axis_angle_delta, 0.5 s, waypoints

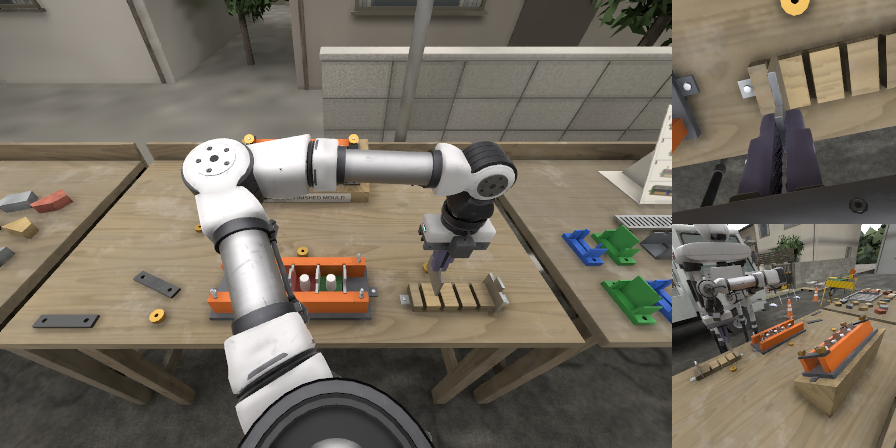R 571 -210 135, 1 0 -100, 1 -100 0, 5. Base. Head 0 45. Camera 252 0 570, 71 0 -71, 0 -100 0

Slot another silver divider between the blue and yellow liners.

position: 0.7 18.3 3.5; rotation: 0.91 0.42 -0.06 0.3; gripper: 0.0
base: 0.0 0.0 0.0
